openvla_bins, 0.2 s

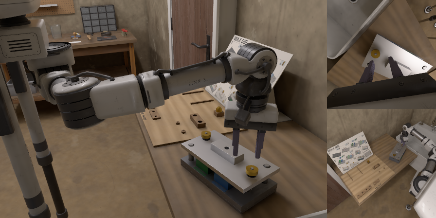R 201 102 650, 5 90 43, -97 -7 25, 40. Base. Camera 519, -5 -90 -43

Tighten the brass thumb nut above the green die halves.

123 123 136 125 78 104 93 128 128 128
